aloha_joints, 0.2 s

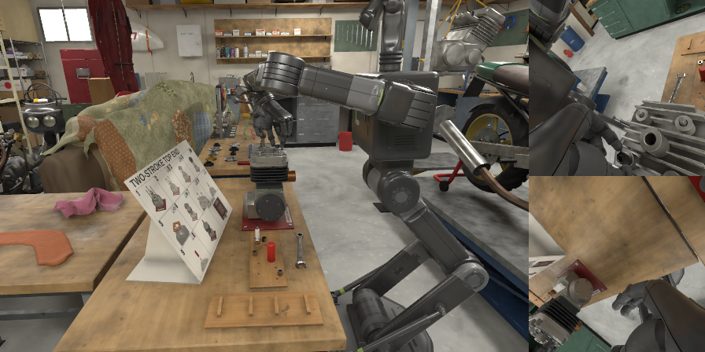R joints 103 71 -110 82 -32 88 -101, 411 -304 264, -26 97 0, 2 1 -100, 66, tips 15 6 124, 24 87 125, 6 88 126, -10 40 66, -21 39 59. L joints 107 2 -99 82 130 -113 -137, 351 0 256, 0 0 -100, 78 -63 0, 9, tips 15 -30 125, 15 -64 126, 6 -44 72, -10 -40 65, -22 -40 58. Torso joints 296. Base. Camera 364 1035 499, 3 -94 -33, -100 -3 -2
[1.867, 0.037, -1.723, 1.429, 2.267, -1.967, -2.397, 0.10, 0.015, -0.030, 0.125, 0.015, -0.064, 0.126, 0.006, -0.044, 0.072, -0.010, -0.040, 0.065, -0.022, -0.040, 0.058, 1.802, 1.233, -1.913, 1.424, -0.563, 1.541, -1.761, 0.69, 0.015, 0.006, 0.124, 0.024, 0.087, 0.125, 0.006, 0.088, 0.126, -0.010, 0.040, 0.066, -0.021, 0.039, 0.059, 0.296, 0.000, 0.000, 0.000]

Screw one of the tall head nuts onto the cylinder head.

[1.823, 0.067, -1.668, 1.422, 2.274, -1.966, -2.263, 0.09, 0.015, -0.029, 0.125, 0.015, -0.064, 0.126, 0.006, -0.044, 0.074, -0.010, -0.040, 0.066, -0.021, -0.040, 0.059, 1.806, 1.234, -1.912, 1.426, -0.563, 1.543, -1.757, 0.69, 0.014, 0.006, 0.125, 0.024, 0.087, 0.125, 0.006, 0.088, 0.125, -0.010, 0.040, 0.065, -0.021, 0.039, 0.059, 0.294, 0.000, 0.000, 0.000]
